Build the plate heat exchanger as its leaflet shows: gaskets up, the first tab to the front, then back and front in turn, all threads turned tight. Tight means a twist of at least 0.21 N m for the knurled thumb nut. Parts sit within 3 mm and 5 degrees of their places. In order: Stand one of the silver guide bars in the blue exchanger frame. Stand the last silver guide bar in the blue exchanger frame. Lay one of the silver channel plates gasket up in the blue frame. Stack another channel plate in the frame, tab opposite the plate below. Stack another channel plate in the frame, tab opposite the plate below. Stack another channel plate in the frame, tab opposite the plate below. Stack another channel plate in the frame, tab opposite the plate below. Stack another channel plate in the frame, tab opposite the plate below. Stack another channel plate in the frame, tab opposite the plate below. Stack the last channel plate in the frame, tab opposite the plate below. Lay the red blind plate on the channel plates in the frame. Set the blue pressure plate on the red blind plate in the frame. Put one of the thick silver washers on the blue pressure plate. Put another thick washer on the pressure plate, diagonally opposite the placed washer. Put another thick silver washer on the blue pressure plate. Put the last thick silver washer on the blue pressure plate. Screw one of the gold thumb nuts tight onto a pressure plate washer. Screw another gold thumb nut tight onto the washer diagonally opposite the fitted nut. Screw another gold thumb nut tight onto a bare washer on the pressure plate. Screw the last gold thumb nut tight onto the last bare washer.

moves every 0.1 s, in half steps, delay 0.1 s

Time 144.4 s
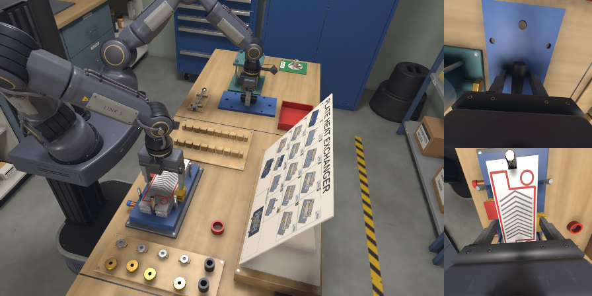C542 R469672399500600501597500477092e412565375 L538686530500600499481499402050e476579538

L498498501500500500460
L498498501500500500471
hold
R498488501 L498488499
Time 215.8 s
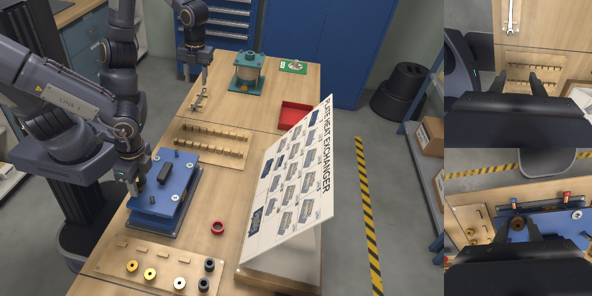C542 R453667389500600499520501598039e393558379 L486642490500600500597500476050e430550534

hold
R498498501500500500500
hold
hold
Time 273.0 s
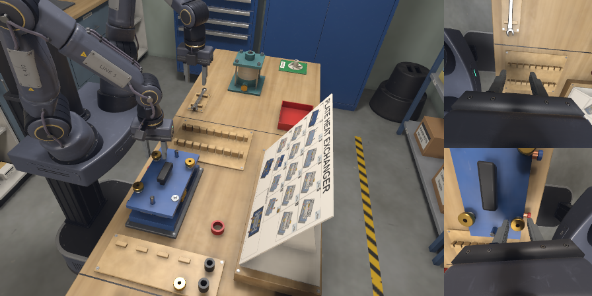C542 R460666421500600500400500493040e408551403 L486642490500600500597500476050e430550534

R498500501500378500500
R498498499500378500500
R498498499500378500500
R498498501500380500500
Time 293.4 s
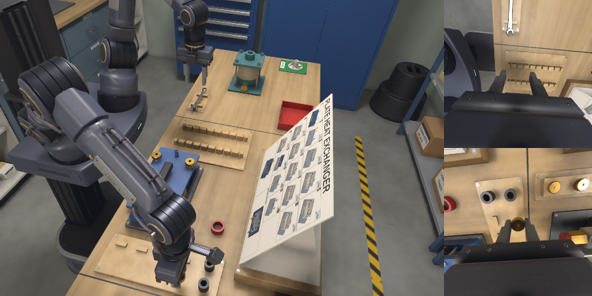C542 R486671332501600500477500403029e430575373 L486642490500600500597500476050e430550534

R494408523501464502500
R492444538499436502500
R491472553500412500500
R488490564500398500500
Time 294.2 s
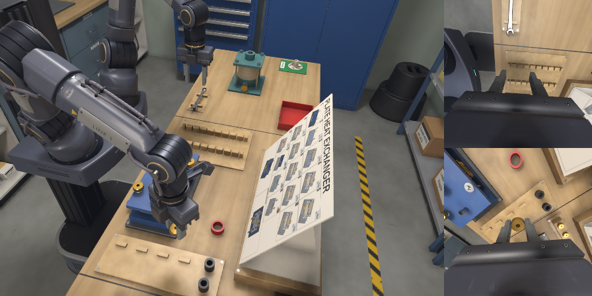C542 R484657352500600500578500437029e418565378 L486642490500600500597500476050e430550534

R489498568500394500500
R487498570502394499500
R487498569502396499500
R487498569500394500500
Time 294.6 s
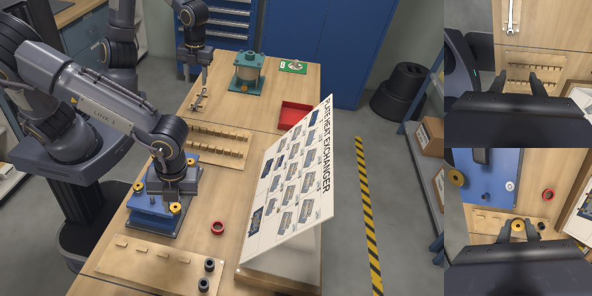C542 R481657369500600500598500520029e412562379 L486642490500600500597500476050e430550534

R489498568500392500500
R489502562500392500500
R490510551500396500500
R493518533500406500500
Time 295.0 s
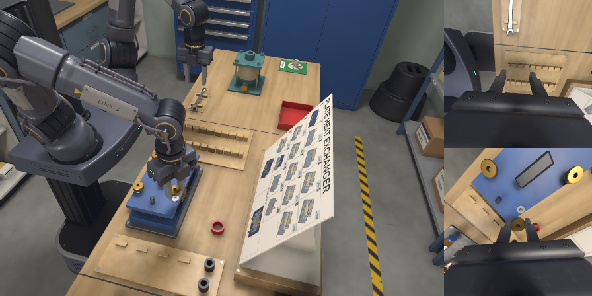C542 R480658380500600500562500578029e411561379 L486642490500600500597500476050e430550534

R496524516500424500500
R498522507502452499500
R499518502502476499500
hold
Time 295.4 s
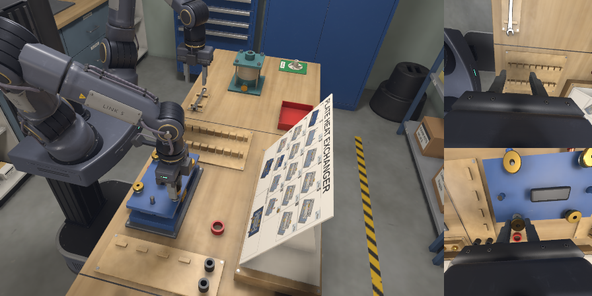C542 R479663384500600500519500598029e412564377 L486642490500600500597500476050e430550534

hold
hold
R496500499
R495502497498500501500
R495504497
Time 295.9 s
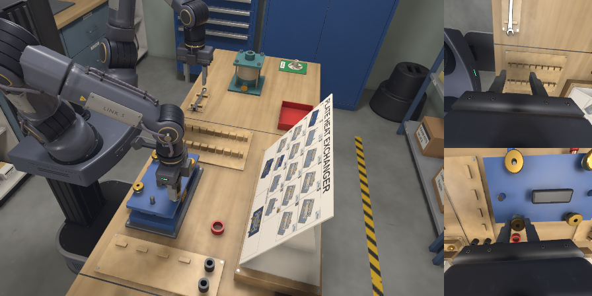C542 R479664383500600500518500598029e412564377 L486642490500600500597500476050e430550534

R498506499
R498510501
R498510501
hold
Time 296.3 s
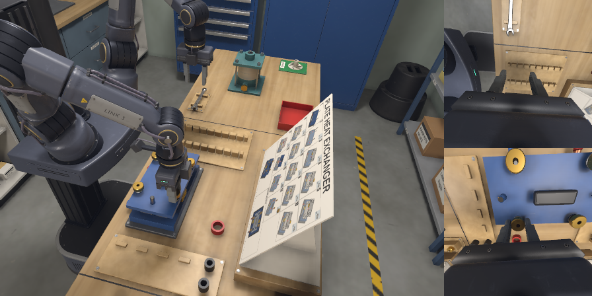C542 R479665383500600500518500598029e413564376 L486642490500600500597500476050e430550534

R498498501
hold
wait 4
R498498501500550500500
R498498501500600500500
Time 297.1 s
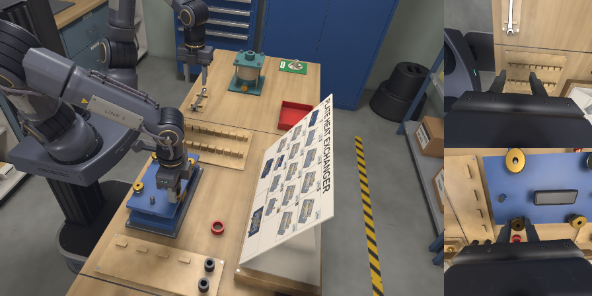C542 R479665383500600500522500598029e413564376 L486642490500600500597500476050e430550534

R498500501500620500500
R498500501500620500500
R498500501498620501500
R498500501498620501500
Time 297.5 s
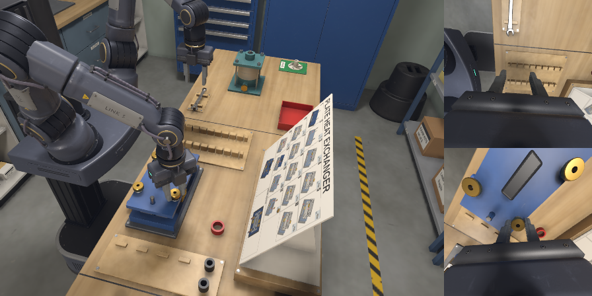C542 R479665383500600500589500546029e414562380 L486642490500600500597500476050e430550534

R498500501499620498500
R498500501499620498500
R498500501498624501500
R498500501498624501500
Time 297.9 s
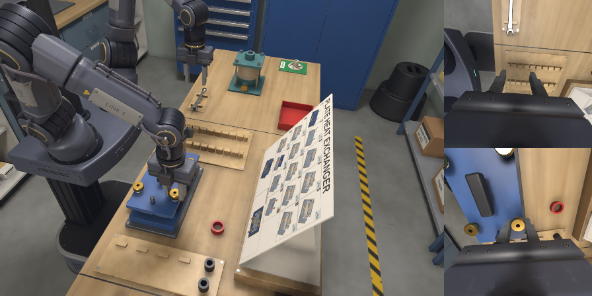C542 R479666383500600500592500460029e415560384 L486642490500600500597500476050e430550534

R498500501499624498500
R498500501499620498500
R498500501498620501500
R498500501498624501500
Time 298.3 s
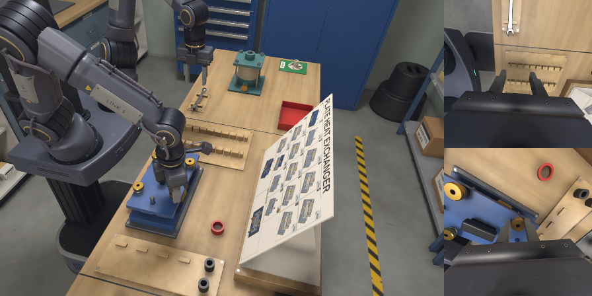C542 R479666383500600500515500401029e417559389 L486642490500600500597500476050e430550534

R498500501498624499500
R498500501498622499500
R498500501498622501500
R498500501498620501500
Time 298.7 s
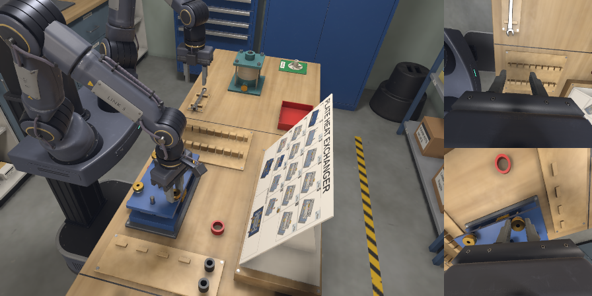C542 R479666383500600500431500427029e419557394 L486642490500600500597500476050e430550534

R498500501498620501500
R498500501498624501500
R498500501498622501500
R498500501500624500500
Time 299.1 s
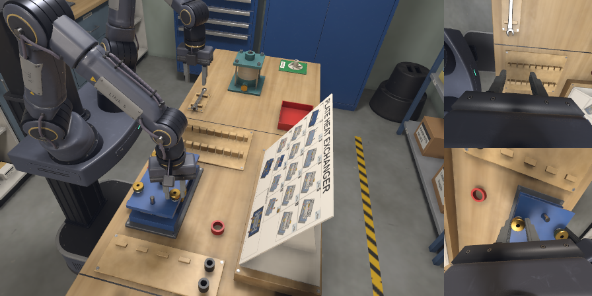C542 R479666383500600500400500496029e421557399 L486642490500600500597500476050e430550534

R498500501500624500500
R498500501498622501500
R498500501498622501500
R498500501500620500500
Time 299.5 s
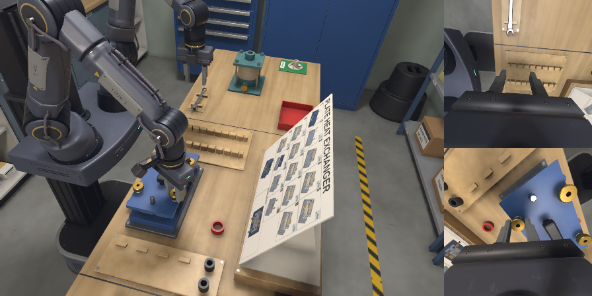C542 R479666383500600500444500583029e425556408 L486642490500600500597500476050e430550534

R498500501500620500500
R498500501498612501510
R498500501498572501500
hold
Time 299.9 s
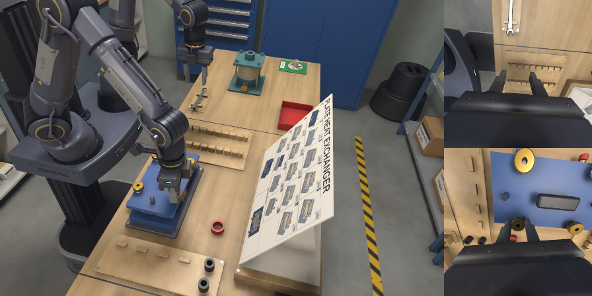C542 R479666383500600500512500599030e428557414 L486642490500600500597500476050e430550534

R498500501500504500500
R498498501500492500500
R498498501500450500500
R498498501500404500500
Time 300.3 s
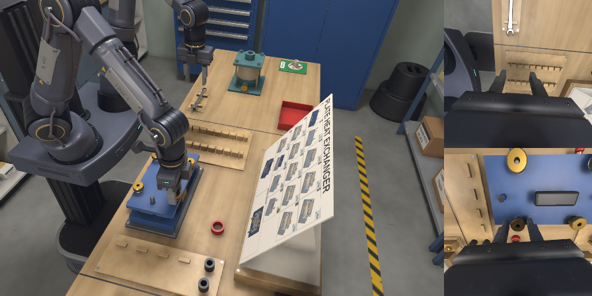C542 R479666383500600500503500600039e428557414 L486642490500600500597500476050e430550534

R498500499500382500500
R498500499500378500500
R498498501500380500500
R498498501500376500500
